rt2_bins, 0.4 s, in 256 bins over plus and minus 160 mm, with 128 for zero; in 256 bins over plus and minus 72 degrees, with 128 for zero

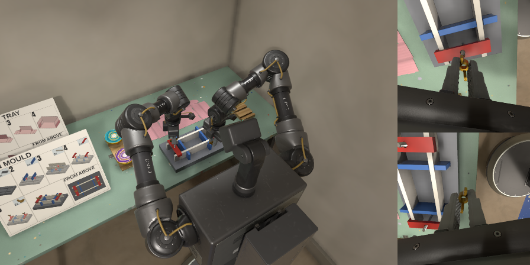R 422 -169 152, 9 1 -100, -97 -22 -9, 14. L 536 -31 133, -1 0 -100, -89 46 1, 14. Base. Camera -260 383 1197, 55 -38 -75, -54 -84 3

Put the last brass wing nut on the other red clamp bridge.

0 193 87 121 128 134 137 255 129 127 119 128 128 129 255 128 128 128
